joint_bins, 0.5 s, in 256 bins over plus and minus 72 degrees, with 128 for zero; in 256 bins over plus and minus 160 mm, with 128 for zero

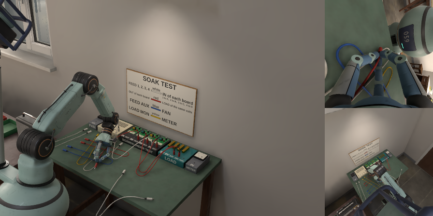R joints -6 49 94 -12 79 -126, 319 -11 31, -73 -28 -62, -60 70 38, 1, tips 0 -8 146, 9 5 147, -7 3 146. Torso joints 262. Base. Camera -759 -1156 1131, 74 50 -45, 58 -82 3

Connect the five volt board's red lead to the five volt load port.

130 98 142 131 124 161 0 128 131 126 124 128 125 128 128 128 128 128 128 128
